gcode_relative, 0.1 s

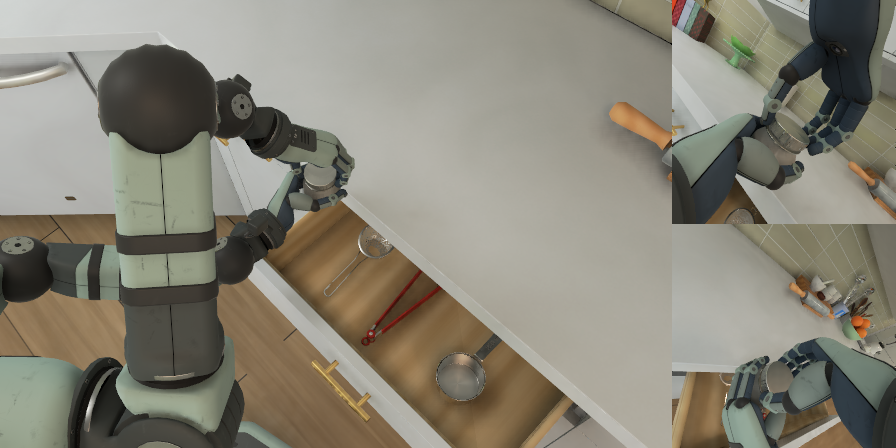R 469 -312 1034, 4 -1 -100, 7 -100 1, 42, tips 13 12 104, 18 66 105, 3 68 105, -11 66 103. L 467 -338 1001, 18 -98 -4, -98 -18 1, 26, tips 13 -21 103, 18 -62 104, 4 -58 103, -10 -59 102. Camera -26 -405 1758, 49 8 -87, 3 -100 -8

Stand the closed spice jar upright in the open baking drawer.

T1 G91 G1 X-1.9 Y-0.8 Z0.0 A0.4 B-0.3 C-3.0 S26.3
T1 M100 (thumb) 0.1 4.9 -2.1
T1 M100 (index) -0.8 -4.5 -1.0
T1 M100 (middle) -0.1 -5.0 -1.0
T1 M100 (ring) 0.0 -1.7 0.0
T2 G91 G1 X0.0 Y0.0 Z0.0 A0.0 B0.0 C0.0 S11.4
